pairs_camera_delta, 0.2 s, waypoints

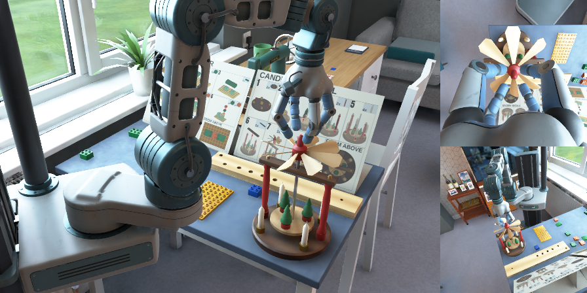R 186 -37 978, 0 87 49, -21 -48 85, 43, tips 0 -32 158, 30 0 158, 0 30 158, -30 0 157. Base. Camera 757, 0 -87 -50

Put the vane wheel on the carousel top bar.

position x=-6 y=-31 z=-29 rotation rx=+0.0 ry=+0.0 rz=+0.0 grip=+17 thumb thumb_x=+0 thumb_y=-8 thumb_z=+0 index index_x=+9 index_y=+0 index_z=+0 middle middle_x=+0 middle_y=+9 middle_z=+0 ring ring_x=-9 ring_y=+0 ring_z=+0 | base forward=+0 left=+0 turn_left=+0.0
